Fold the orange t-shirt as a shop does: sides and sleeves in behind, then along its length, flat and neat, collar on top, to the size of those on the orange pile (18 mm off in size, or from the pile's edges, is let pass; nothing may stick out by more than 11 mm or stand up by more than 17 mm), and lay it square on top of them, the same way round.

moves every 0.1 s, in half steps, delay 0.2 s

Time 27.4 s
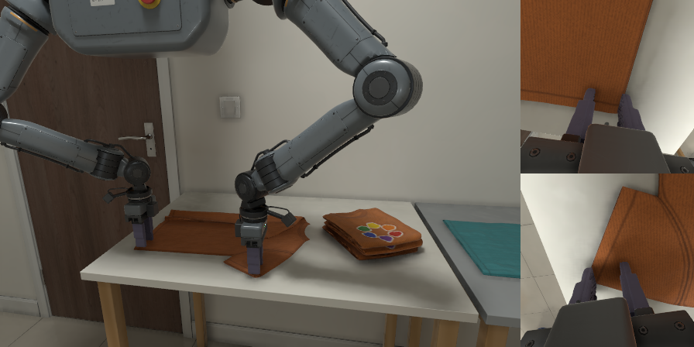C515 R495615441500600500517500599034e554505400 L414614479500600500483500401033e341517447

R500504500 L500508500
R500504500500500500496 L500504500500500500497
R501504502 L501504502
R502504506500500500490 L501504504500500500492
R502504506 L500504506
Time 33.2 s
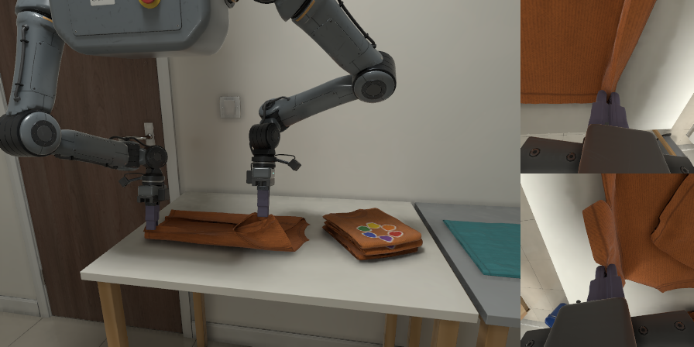C515 R501590470496596473516528595002e568498465 L416607491495596473484473405004e379526434

R508498535490500501500e492480547 L502498512491500503500
R506500538490500501500e490480546 L502498512491500503500
R506502538491500503500e489480544 L502500512492500501500
R508504535492500503500e489480542 L503500509492500501500
R509506535492500501500e487482542 L503500509491500503500
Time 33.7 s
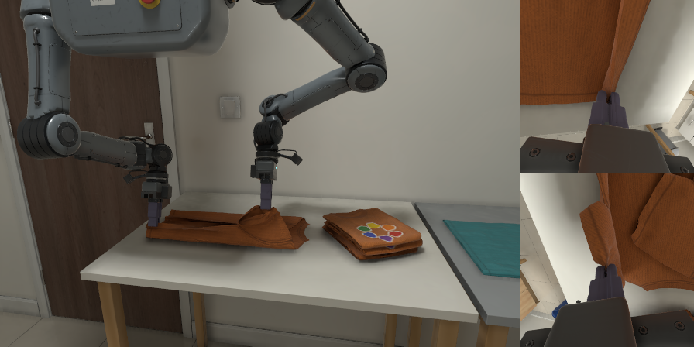C515 R503589480494594465516535592002e566494475 L417607494494594465484465408004e386527437

R508510535490500501500e482484542 L502502512491500503500
R507512534490500501500e480484540 L502502512490500501500
R506512532492500503500e478490535 L501502510492500501500
R506514530492500503500e477494531 L501504510492500503500
R505516528492500501500e472494535 L501504508491500503500
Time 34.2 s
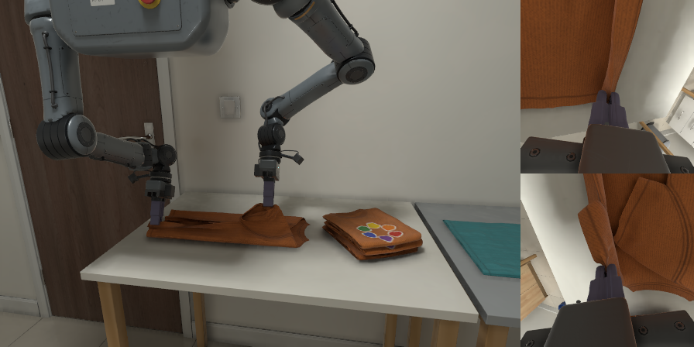C515 R505592491492590457515544588002e560489489 L417607497493590457485456412004e393529444

R507518527492500501500e468492538 L503504509490500501500
R506520525492500501500e466494537 L503504509492500501500
R506522523490500501500e462502532 L502504506492500503500
R505524522491500503500e461510523 L500506506491500503500
R504524520492500503500 L500506506490500501500
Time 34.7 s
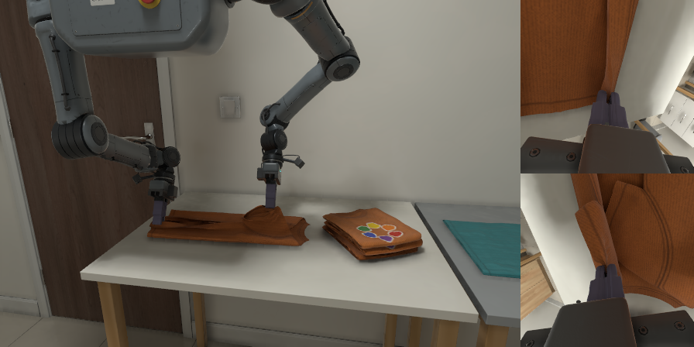C515 R507597498491586449515552584002e551488498 L418608500491586449486449415004e396530450

R503526516492500501500 L502506506490500501500
R503528514492498501500 L501508504490500501500
R501530510492498501500 L499508504492500501500
R503530509492500501500 L501508502492500503500
R502530506 L501508502
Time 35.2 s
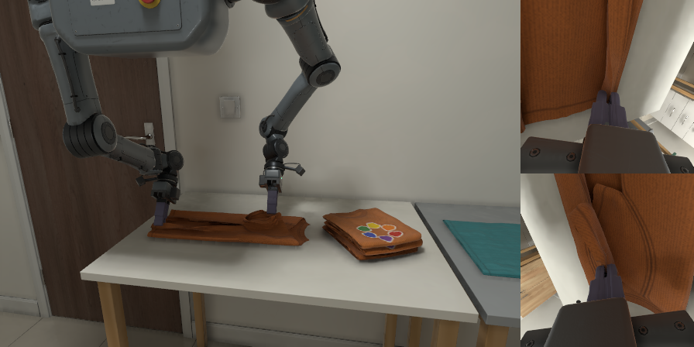C515 R508604503490581442513559580002e538493503 L418610501490581442486441421004e398530457

R501528504498500501500 L501510502498500501500
R501520502
hold
R500502500 L500500500
hold
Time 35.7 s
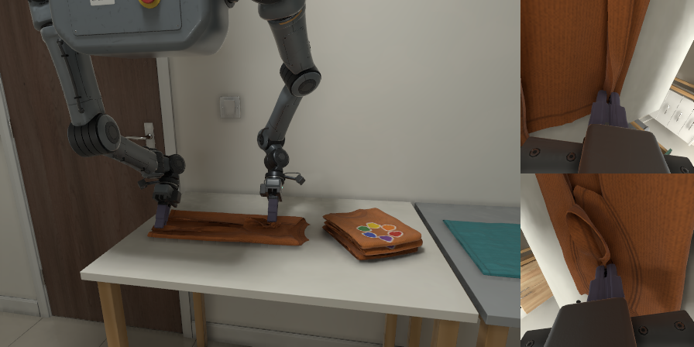C515 R508611504490579439513562578002e529498503 L418612502489579439487438422004e398531460

hold
R500500500
hold
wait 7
R499498496500500500510 L499498498500500500510
R500496494500500500516 L498496494500500500514
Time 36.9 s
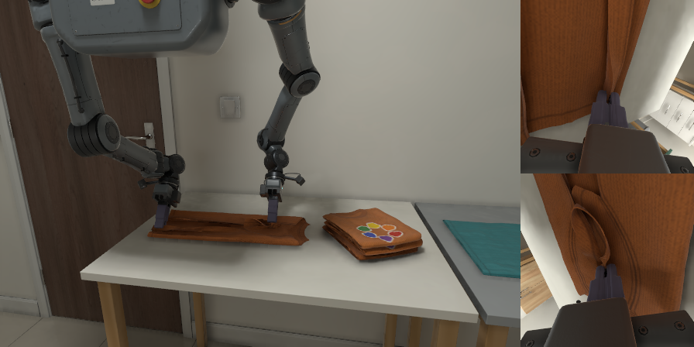C515 R508611504490579439513562578002e529498503 L418612502489579439487438422004e398531460

R500496494 L499496492
R500496494500500500523 L500496494500500500522
R498494494 L498494494
R498494494500500500520 L498494494500500500507
R500496494 L500496494
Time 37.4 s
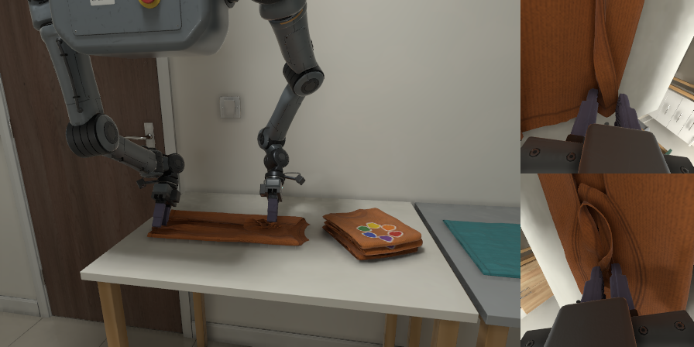C515 R508609503490579439513561578025e532497503 L418611500489579439487439422026e398530457

R500496494500500500507 L500496494500500500507
R498494494 L500496494
R498494494 L498496494
R501498502 L501496502
R501500508 L503498508
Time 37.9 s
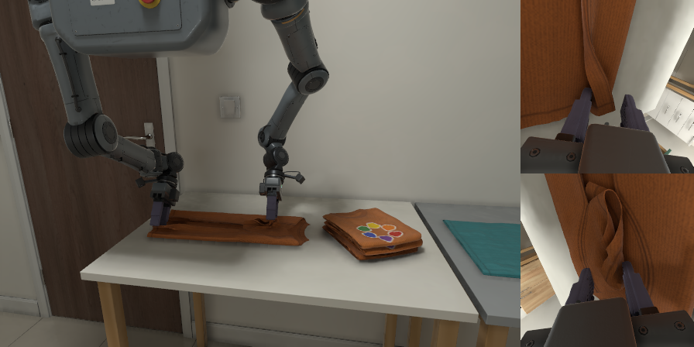C515 R507608501490579439513561578040e535496502 L418610499489579440487439422040e398530455

R502500512 L502500512
R503500514 L500500513
R502500512 L503500514
R502500512 L503500514
R504500511 L502500512
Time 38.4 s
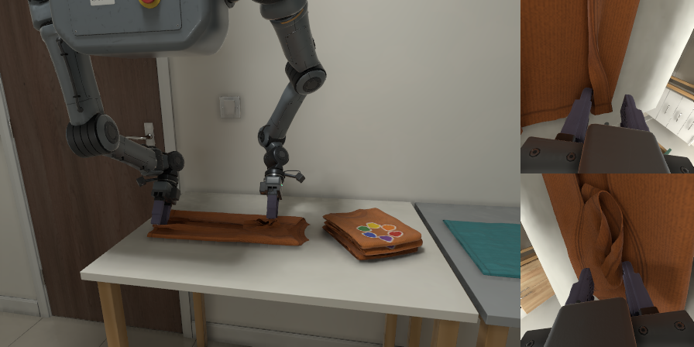C515 R508608504490579439513561578040e532496503 L418610502489579440487439422040e399530458

R502500512 L501500510
hold
L501500502
R502500499
hold
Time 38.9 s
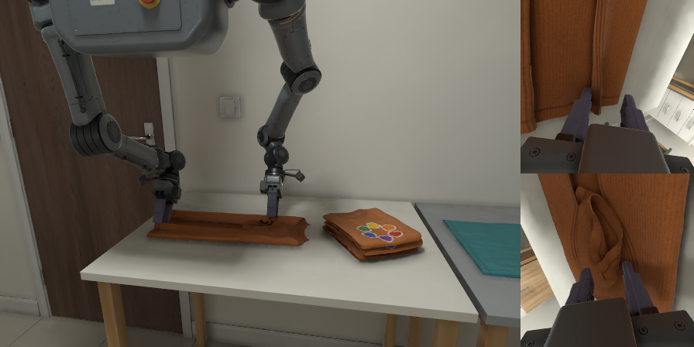C515 R508608506490579439513561578040e530496504 L418610504489579440487439422040e399531460

R500500500502500499506 L501500502502500499500
R495500497514500497500 L508502504514500497500
R488500496528500495512 L512504504528500495500
R492502494535500492500 L512504504535500492500
R494504496536500494516 L503504508535500492500
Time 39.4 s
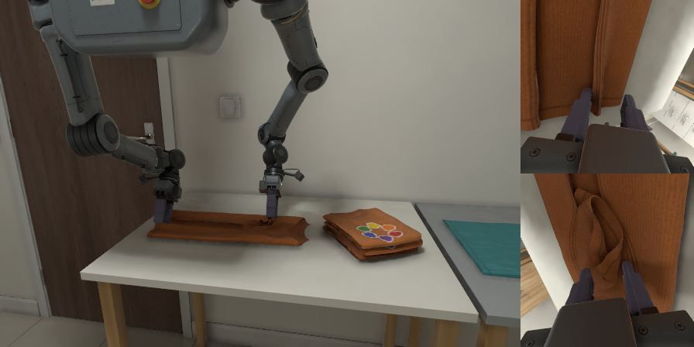C515 R507608506492585448514552584040e540494501 L420610505491585448486448416040e397531456

R495504497536500494500 L499504511536500494500
R499506496536500494500 L501504510536500494500
R499508496534500495500 L501504508535500492500
R499508498534500495500e535494472 L503504508535500492500
R499508503536500494500e529496473 L503504509535500492500
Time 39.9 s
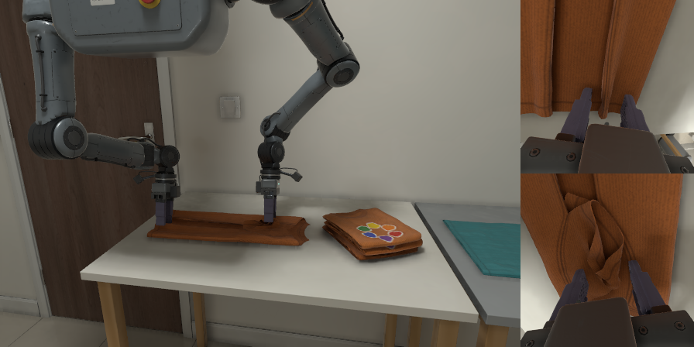C515 R506610505497598480516520597056e556491491 L421611507496598481483480403040e378529446

R501506502536500494500 L501504508534500493500
R501504504530500494500 L500504506531500492500
R504502511523500494500 L503502508527500493500
R504498520520500496500 L504500511523500494500
R506496525514500497500 L502502512518500496500e462484551
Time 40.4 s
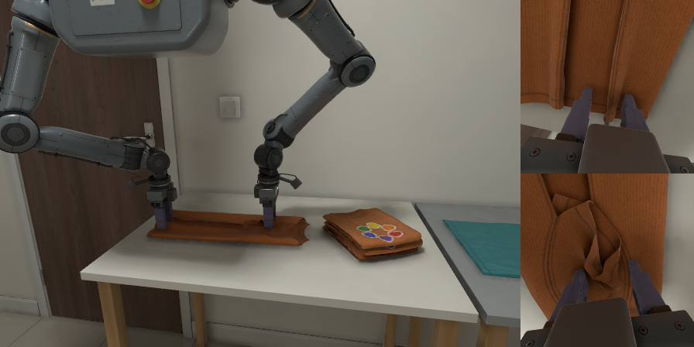C515 R506611506502599510517490598056e562491485 L421612509502599512483512402040e350524457

R504498526508500499500 L499504511510500499500
R503500528 L500504513
R504502526 L503504509
R506502525 L503502509
R505502528 L502502512
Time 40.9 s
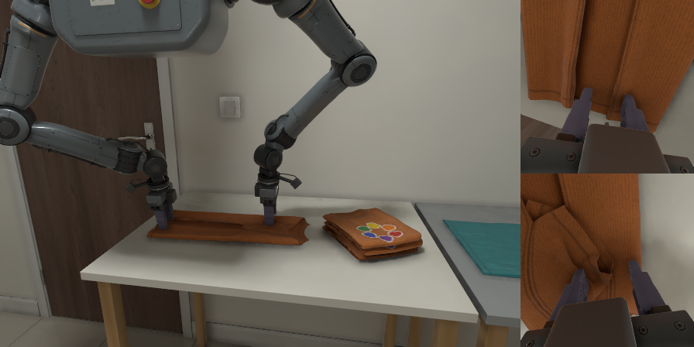C515 R508611513503598517517483597056e562491485 L422613512503598520483521404040e346522464

R505502528 L502502512
R504502526 L501502510
R504502524e491496516 L501500508
R503500522 L501498508
R504496520 L503494508
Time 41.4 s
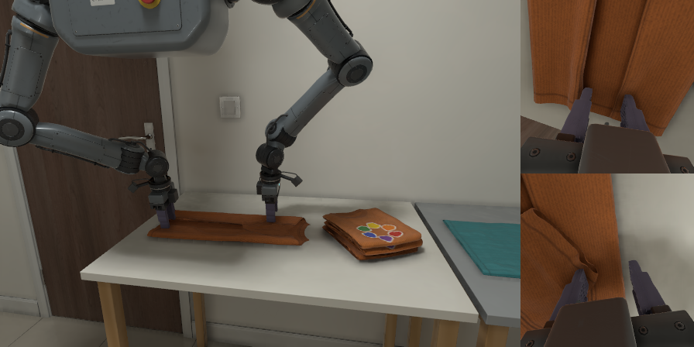C515 R509611520503598517517483597056e560490488 L422613515503598520483520404040e347523465

R503490514496500501500 L506486506492500501500
R503482509492500501500 L504478505484500503500
R502472506486500503500 L501470502482500504500
R501462502482500504500 L498462501482500504500
R499458496482500504500 L498454501482500504500
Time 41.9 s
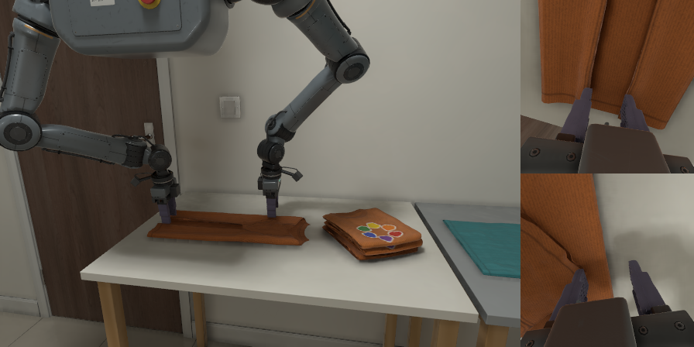C515 R510607524502599511517489598056e559488491 L423608516502599511483511402040e354526458

R500460494484500501500 L500452500484500503500
R501474496490500501500 L499472498490500501500
L498492501496500501500
hold
hold
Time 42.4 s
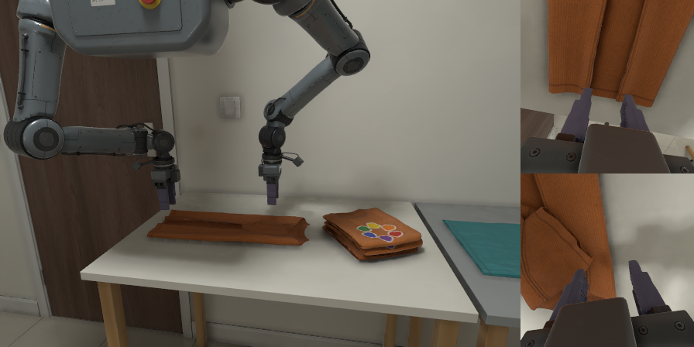C515 R510599523500600500517500599056e560484493 L422599516500600500483500401040e370529447

hold
hold
R506502481500500500508 L504510499500500500511
R512504460500500500519 L508520499500500500527
R519512443 L510526499
R520520439500502500527e523502469 L510530499500502500540
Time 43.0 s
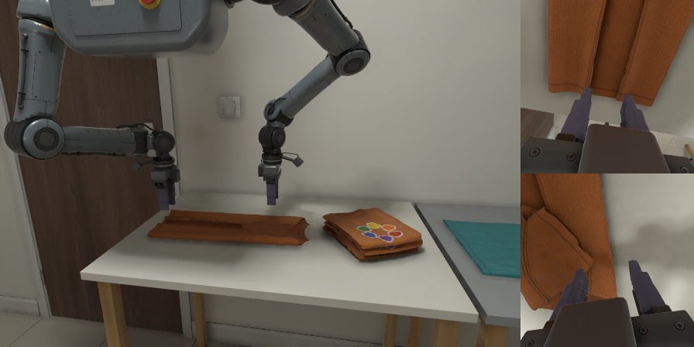C515 R510599520500600500517500599056e562484490 L423601516500600500483500401040e369529449

R520528434 L510532499500502500540
R521534436500502500507 L511530501500502500539
R519538443 L510526499
R515538455 L508522499
R509528476 L504518501
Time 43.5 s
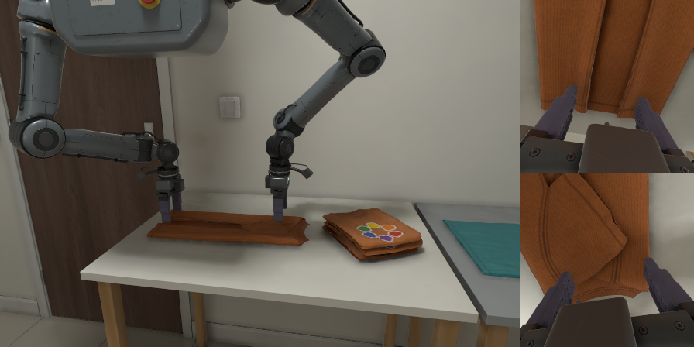C515 R516606505500600500518500598094e567485483 L426608516499600500482499402084e367529455

R502518493 L500514500
R498514501 L498512501
R500516500 L500514500
R500516500 L502512499
R500512500 L500510500
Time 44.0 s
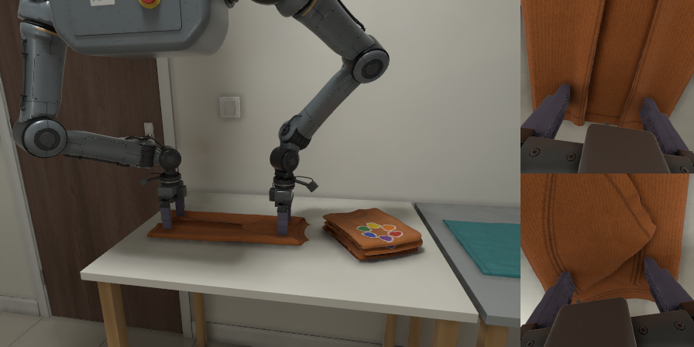C515 R518613499500600500518500598094e567489479 L426614516500600500482499402094e366530458

R500506500
R500502500 L500502500
R500502500
hold
L500502500
R498502494500504500500 L499502503500504500500
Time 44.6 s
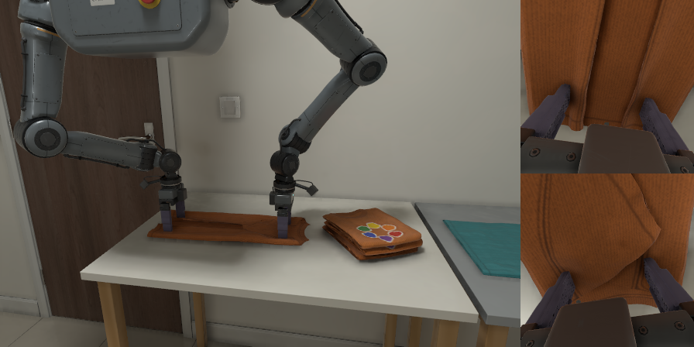C515 R518615499500600500518500598094e566490479 L427615516500600500481500402094e366530459

R494502489500506500500 L500502506500506500500
R492502484500508500500 L499504509500508500500
R491502478500510500500 L499502511500510500500
R489502474498512501500e501504496 L498502513500512500500
R489502472498512501500 L499502515500512500500
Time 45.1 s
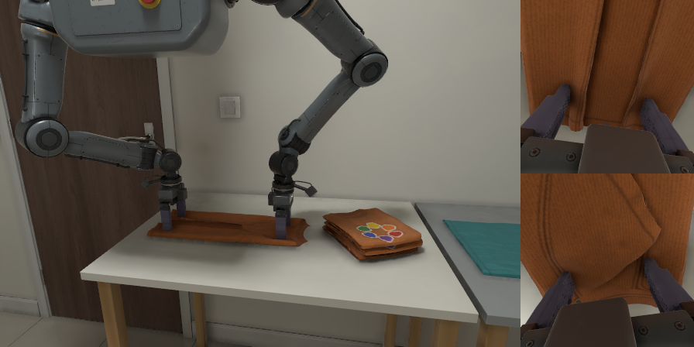C515 R516615496500600500524500597094e567491478 L427615518500600500476500403094e366530460

R487502475500512500500 L501502515500512500500
R489502474500512500500 L499504511500512500500
R492502484500508500500 L500502506
hold
R499502496
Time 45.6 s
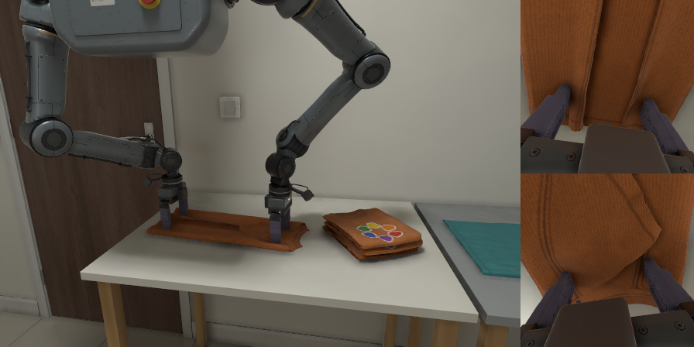C515 R514615490500600500534500594094e567492475 L427615521500600500466500406094e367530463

hold
hold
R494502487500504500500 L500502506500506500500
R488502477500510500500 L502502512500512500500
R484502472498514501500 L503502514500514500500
R482502470498514501500 L503502514500514500500
